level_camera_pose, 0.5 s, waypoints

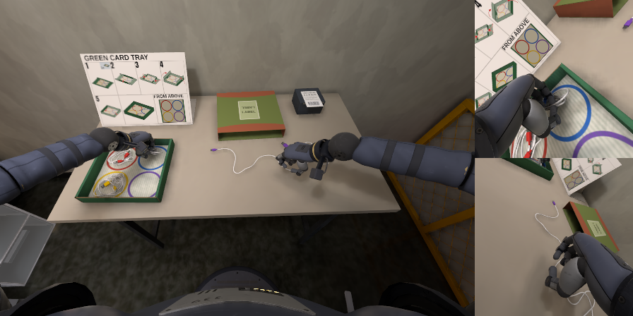R 180 582 367, 0 100 0, -78 0 63, 6, tips 17 32 106, 18 62 108, 7 43 74, -10 40 66, -21 39 59. L -349 626 474, 0 100 1, -23 1 -97, 0, tips 17 -38 106, 19 -53 108, 7 -45 63, -10 -43 56, -22 -42 51. Base. Head 0 54. Camera 1460, 0 81 58, 100 0 0
R545645342500600500422500563006t500500500i500500500m500500500r500500500l500500500 L413656369500600501477501403000t500500500i500500500m500500500r500500500l500500500 B500500500 E500500

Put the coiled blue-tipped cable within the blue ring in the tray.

R545646342500600500422500563006t500500501 L411664362500600500477500403000t502491495i502509495l501500501
